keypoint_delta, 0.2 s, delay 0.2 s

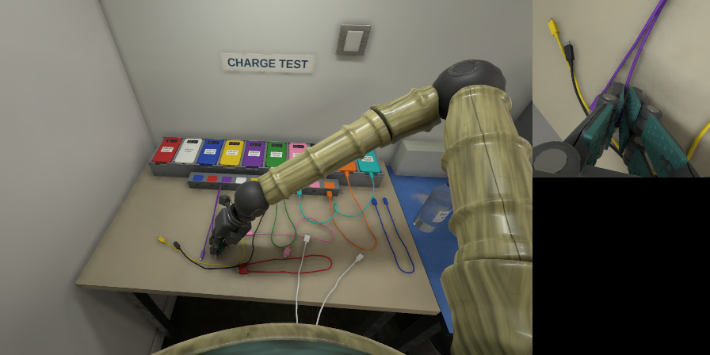R -144 667 397, -49 87 0, 85 48 21, 7. Base. Camera 1495, 0 70 71, 100 0 0

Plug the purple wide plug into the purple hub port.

R551534510435429484412436479 B500500500
